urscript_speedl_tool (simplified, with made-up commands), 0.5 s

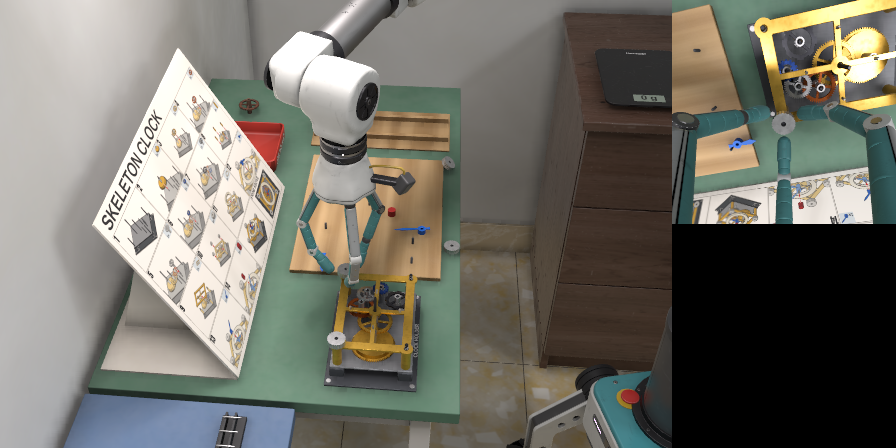R -3 875 935, 0 100 0, -74 0 -68, 33, tips 0 -23 200, 19 11 199, -20 11 200. Base. Camera 946, -1 65 76, 100 2 0

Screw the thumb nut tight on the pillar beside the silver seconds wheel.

speedl(in_tool([0.001, -0.001, -0.001, 0.00, -0.01, 0.10]), a=5)
rq_move(224)
set_thumb([0.000, 0.011, 0.000])
set_index([-0.008, -0.004, 0.001])
set_middle([0.011, -0.006, -0.002])
set_base([0.000, 0.000, 0.000])
